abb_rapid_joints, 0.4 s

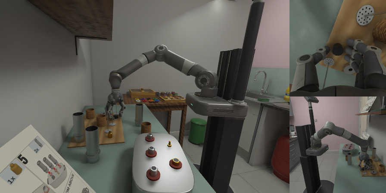R joints 37 60 51 88 -71 68 -27, 676 -50 34, 0 0 -100, 81 59 0, 48, tips 0 -37 176, 30 34 178, 0 34 178, -30 34 178. Torso joints 742. Base. Camera 446 896 419, 2 -97 -24, -100 -3 4
MoveAbsJ [37.3,60.1,50.6,87.7,-70.9,67.8,-26.6], vmax, fine, tool0;
g_MoveTo 48.2;
Set_thumb [0.0,-37.0,176.0];
Set_index [30.3,34.2,178.1];
Set_middle [0.0,34.5,178.2];
Set_ring [-30.3,34.4,178.1];
Set_torso [741.9];
Set_base [0.0,0.0,0.0];

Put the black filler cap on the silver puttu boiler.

MoveAbsJ [37.4,60.1,50.6,87.8,-70.9,67.7,-26.6], vmax, fine, tool0;
g_MoveTo 38.0;
Set_thumb [0.0,-32.0,176.0];
Set_index [30.3,29.2,178.0];
Set_middle [0.0,29.5,178.2];
Set_ring [-30.3,29.4,178.1];
